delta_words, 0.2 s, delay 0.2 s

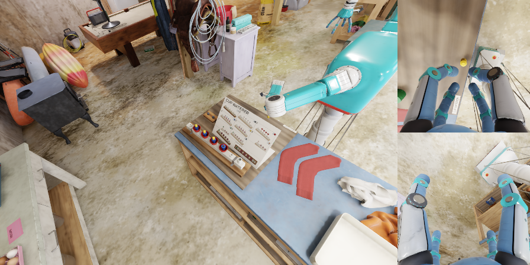R 940 613 1343, -2 100 0, -77 -1 -63, 126, tips 0 -73 123, 72 0 123, 0 72 123, -72 0 123. L 411 930 902, -1 100 0, -12 0 99, 26, tips 0 20 123, 21 0 123, 0 -20 123, -21 0 123. Base. Camera 1849, -11 78 62, 99 14 0

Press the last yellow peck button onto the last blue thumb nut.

R right 0t500500500i500500500m500500500r500500500 L right 1 down 10 cw 26 open 1t500500500i499500500m500499499r500500500 B500500500
